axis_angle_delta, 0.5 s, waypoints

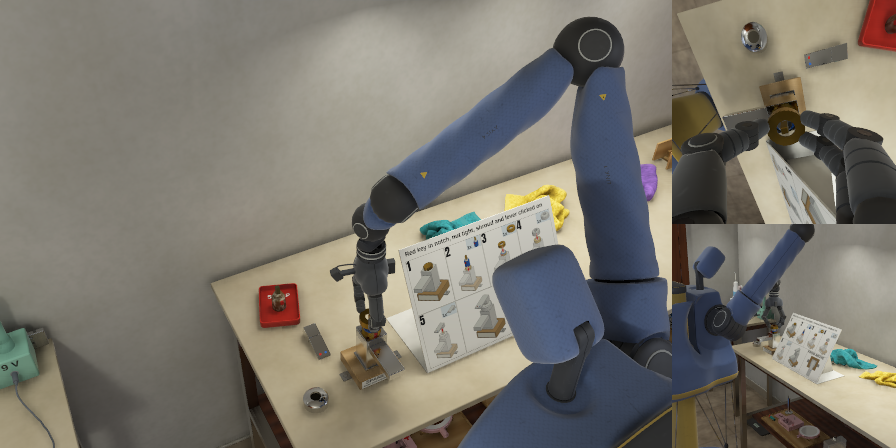R 538 -12 176, -1 0 -100, 91 -40 0, 38, tips 0 -30 175, 15 30 177, -15 31 178. Camera -303 623 1316, 64 -42 -64, -56 -83 -2

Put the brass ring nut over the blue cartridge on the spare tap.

position: -0.1 -0.1 -2.4; rotation: 0.35 0.17 -0.92 0.4; gripper: 2.3; thumb: 0.0 3.5 -1.6; index: 0.0 -2.9 -1.0; middle: 0.0 -3.1 -1.1
